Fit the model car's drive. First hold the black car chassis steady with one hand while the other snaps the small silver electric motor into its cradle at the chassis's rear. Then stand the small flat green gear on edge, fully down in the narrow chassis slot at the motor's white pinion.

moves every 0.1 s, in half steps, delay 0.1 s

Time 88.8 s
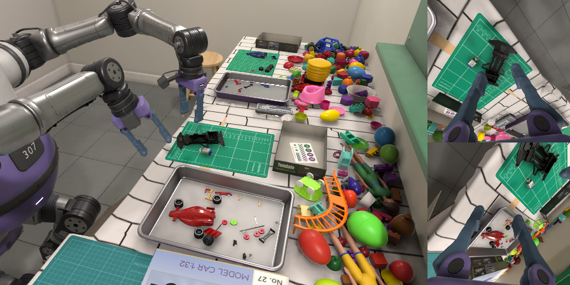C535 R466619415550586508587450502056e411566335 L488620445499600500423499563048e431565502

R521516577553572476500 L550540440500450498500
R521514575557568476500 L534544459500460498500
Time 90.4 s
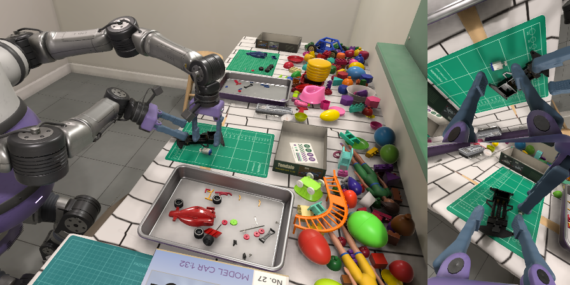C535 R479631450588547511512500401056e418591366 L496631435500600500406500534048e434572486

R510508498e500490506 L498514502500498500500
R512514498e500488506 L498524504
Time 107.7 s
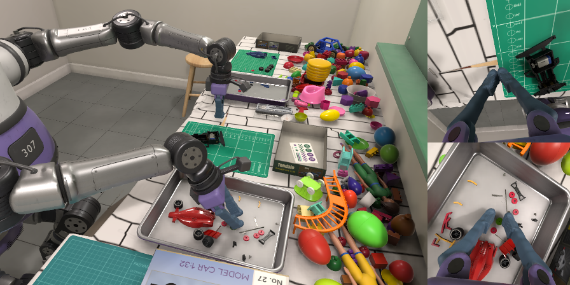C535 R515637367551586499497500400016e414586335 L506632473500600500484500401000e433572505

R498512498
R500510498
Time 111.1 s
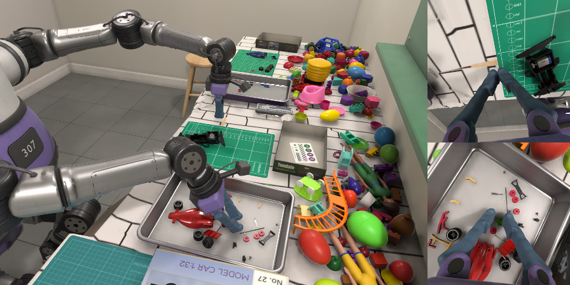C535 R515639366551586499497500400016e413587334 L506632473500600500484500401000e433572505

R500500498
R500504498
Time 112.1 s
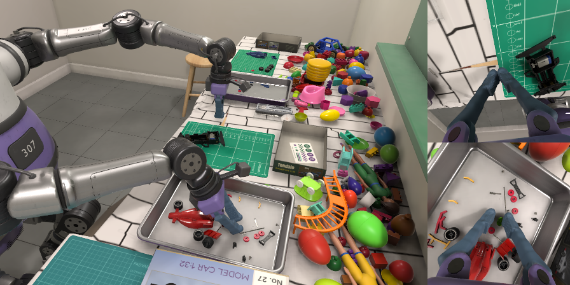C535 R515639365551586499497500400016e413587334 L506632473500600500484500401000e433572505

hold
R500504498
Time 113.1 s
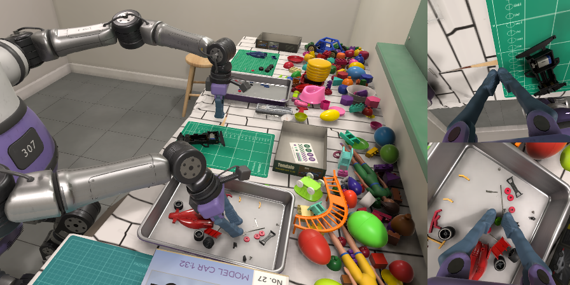C535 R515640363551586499497500400013e413587332 L506632473500600500484500401000e433572505

hold
hold
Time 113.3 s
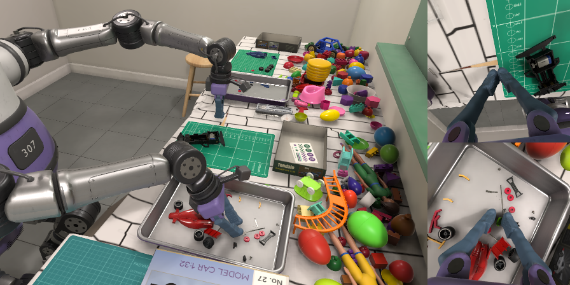C535 R515640363551586499497500400013e413587332 L506632473500600500484500401000e433572505

R500500498500500500495
hold
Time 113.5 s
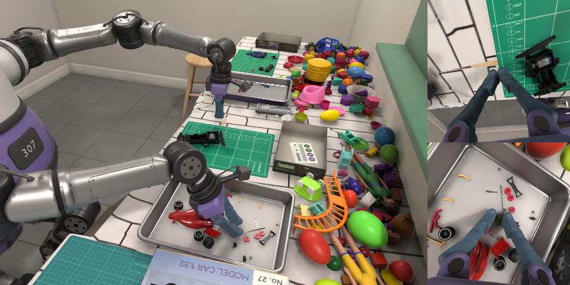C535 R515640363551586499497500400013e413587332 L506632473500600500484500401000e433572505

hold
hold
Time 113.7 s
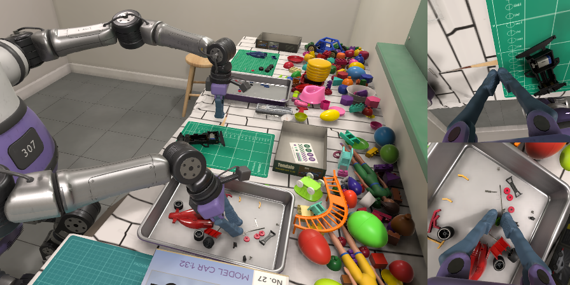C535 R515640363551586499497500400006e413587332 L506632473500600500484500401000e433572505

hold
hold
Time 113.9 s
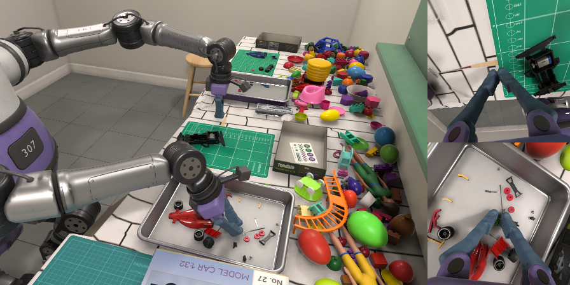C535 R515640363551586499497500400006e413587332 L506632473500600500484500401000e433572505

hold
R502496500
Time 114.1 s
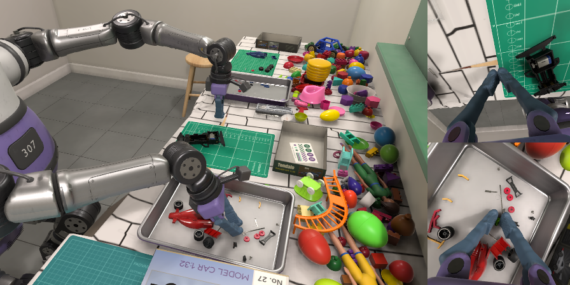C535 R515640363551586499497500400006e413587332 L506632473500600500484500401000e433572505

R504492500
hold
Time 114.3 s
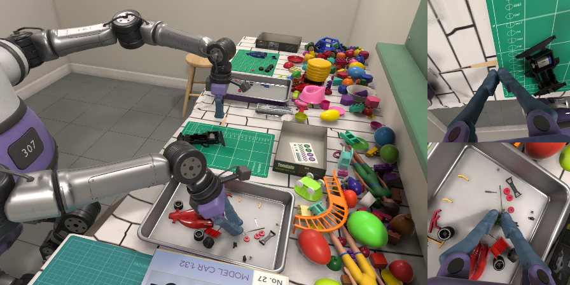C535 R515639363551586499497500400006e413587333 L506632473500600500484500401000e433572505

R502496500
hold
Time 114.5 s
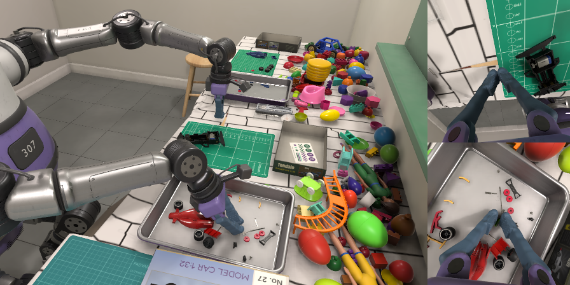C535 R515638363551586499497500400006e413587333 L506632473500600500484500401000e433572505

R500498500500500500494
hold
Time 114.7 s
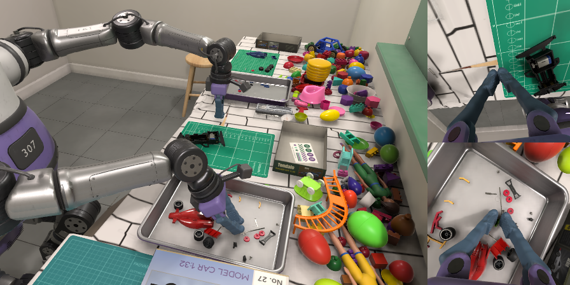C535 R515638363551586499497500400006e413587333 L506632473500600500484500401000e433572505

hold
hold
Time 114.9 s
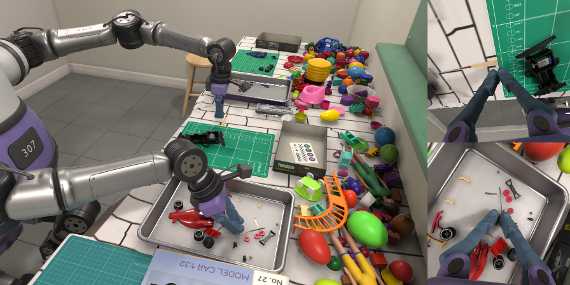C535 R515638363551586499497500400002e413587333 L506632473500600500484500401000e433572505

hold
hold
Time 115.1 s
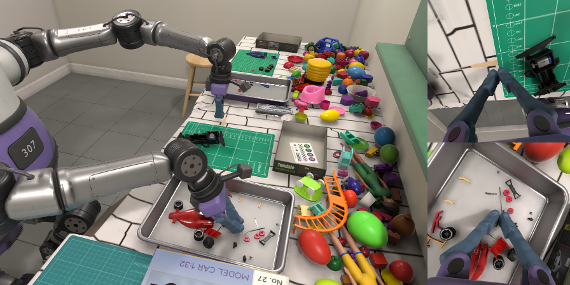C535 R515638363551586499497500400002e413587333 L506632473500600500484500401000e433572505

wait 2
R500490502
R500476504500500498500
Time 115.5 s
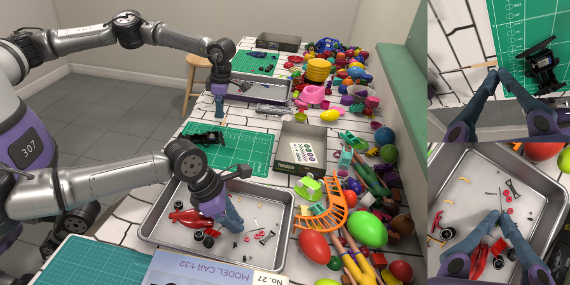C535 R515638363551586499497500400002e413586333 L506632473500600500484500401000e433572505

R498456508
R499440516500500496500
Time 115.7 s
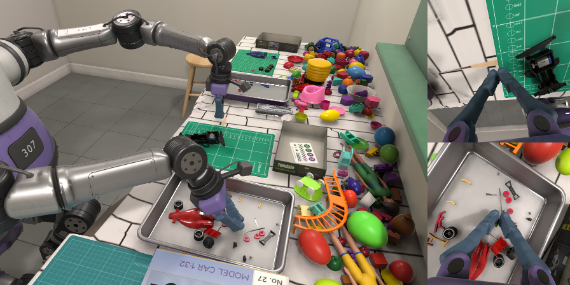C535 R515635364552585499497500400002e413584333 L506632473500600500484500401000e433572505

R496440542502498492500
R493450568501496486500
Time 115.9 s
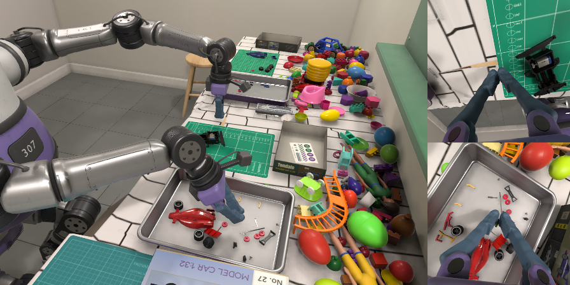C535 R515627366554584499497500400002e413581333 L506632473500600500484500401000e433572505

R490472596501496482500
R489488615501494480500
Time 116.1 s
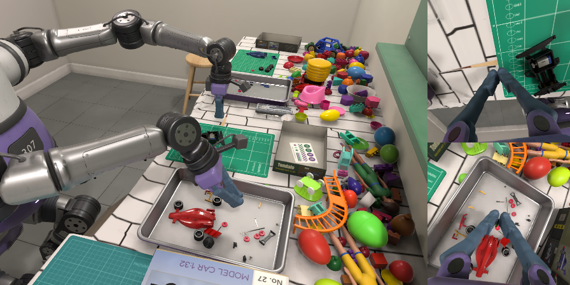C535 R514623375559581500499501400002e413580334 L506632473500600500484500401000e433572505

R487498623501494478500
R485500623501494476500e512498544
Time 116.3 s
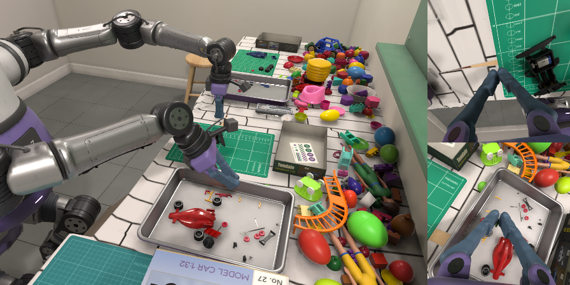C535 R513622388565576502501501400002e415580338 L506632473500600500484500401000e433572505

R485500625501494478500e512496556
R487498625501494478500
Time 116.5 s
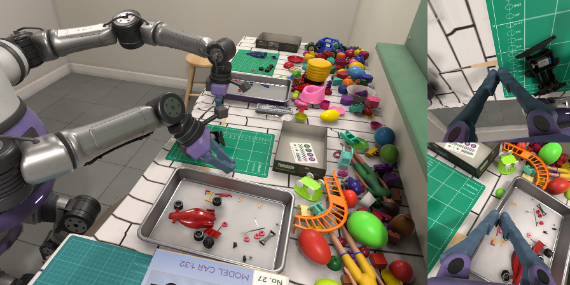C535 R511622402572570503504501400002e416579344 L506632473500600500484500401000e433572505

R487500623501494478500
R485502623501494478500
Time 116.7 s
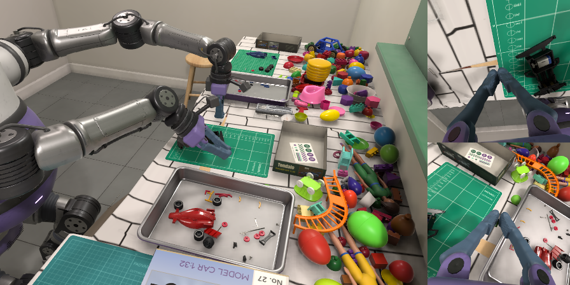C535 R509622416577564505506501400002e417580353 L506632473500600500484500401000e433572505

R487504621501494478500
R487504619501494480500
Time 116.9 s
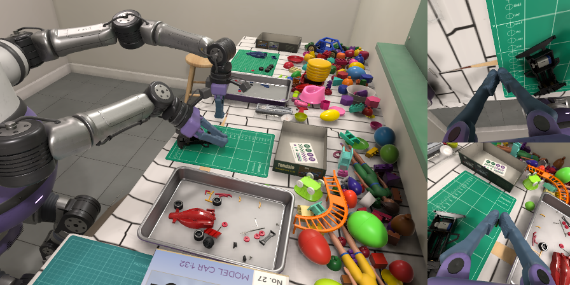C535 R508622429582557507508501400002e418582362 L506632473500600500484500401000e433572505

R486504607501496482500
R488508591501496484500
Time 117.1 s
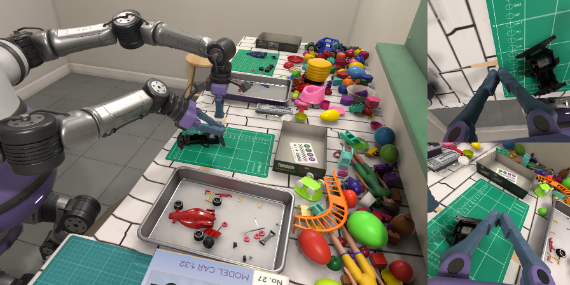C535 R506623442585551509510501401002e417585372 L506632473500600500484500401000e433572505

R493520564502496488500
R494530542502498492500
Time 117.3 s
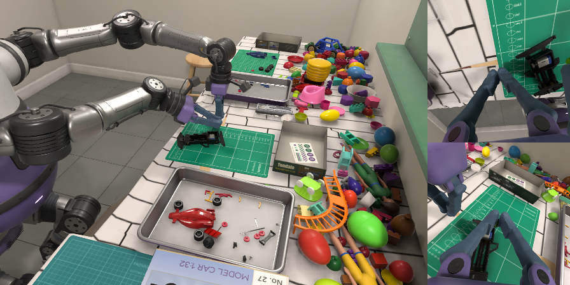C535 R505624451588546510512500401002e416587379 L506632473500600500484500401000e433572505

R497530522
R498524510
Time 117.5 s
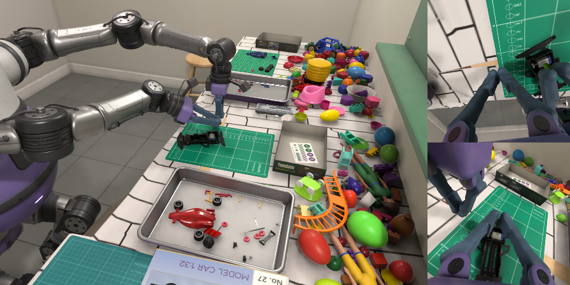C535 R505627455589544511512501401002e415590382 L506632473500600500484500401000e433572505

R500512504
hold
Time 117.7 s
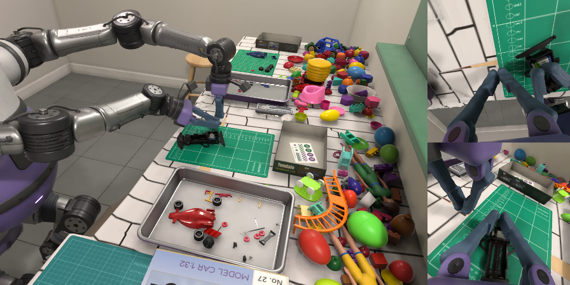C535 R505630456589544511512501401002e415591382 L506632473500600500484500401000e433572505

hold
R500502500
R500504500
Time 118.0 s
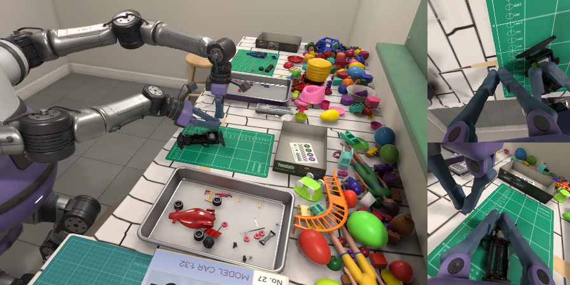C535 R505630456589544511512501401002e415591382 L506632473500600500484500401000e433572505

R498508498
R498508498
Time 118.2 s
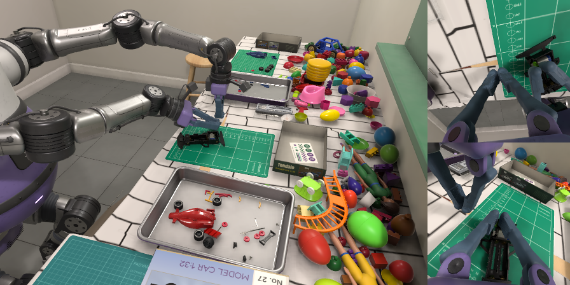C535 R505630456589544511512501401002e415591382 L506632473500600500484500401000e433572505

R500508500
R502508500
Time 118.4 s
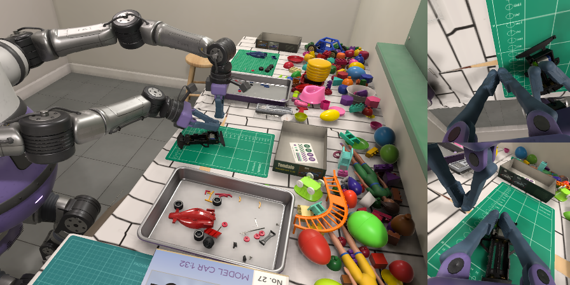C535 R504631456589544511512501401002e415592382 L506632473500600500484500401000e433572505

R500510500
R500510500
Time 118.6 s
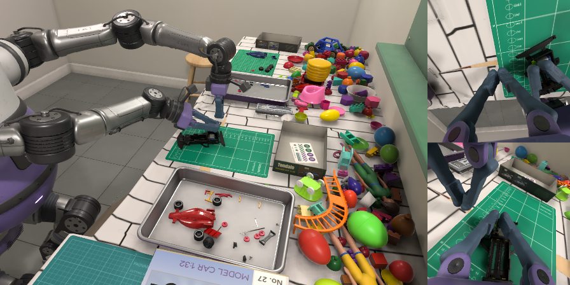C535 R505632456589544511512501401002e415592383 L506632473500600500484500401000e433572505

R500508500
hold
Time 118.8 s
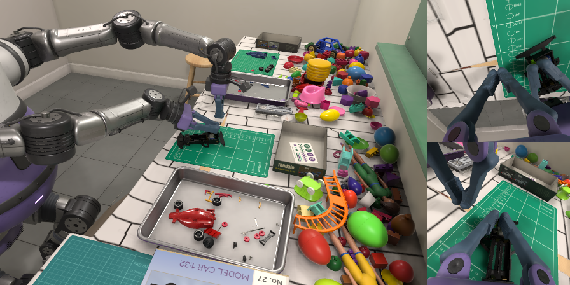C535 R505633456589544511512501401002e415593383 L506632473500600500484500401000e433572505

hold
hold
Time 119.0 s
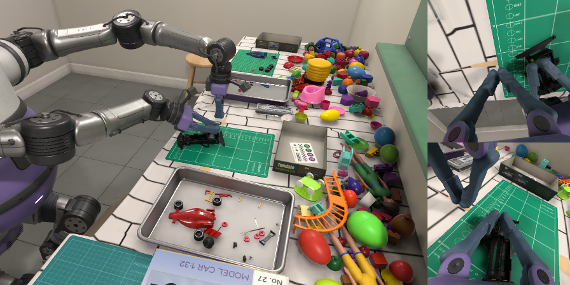C535 R505634456589544511512501401002e415593383 L506632473500600500484500401000e433572505

hold
R500500502500500500510
R500500502500500500503
hold
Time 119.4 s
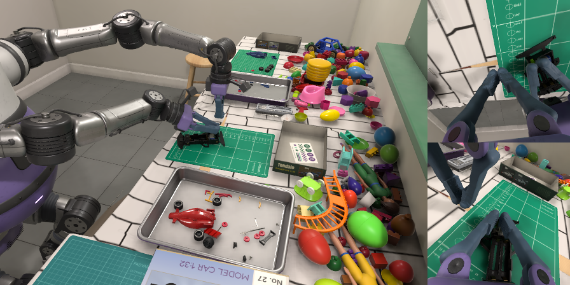C535 R505634456589544511512501401002e415593383 L506632473500600500484500401000e433572505

hold
hold
hold
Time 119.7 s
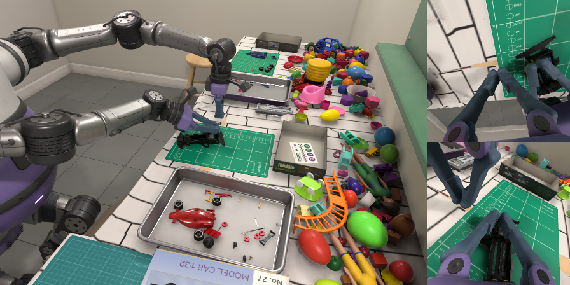C535 R505634456589544511512501401006e415593383 L506632473500600500484500401000e433572505

hold
hold
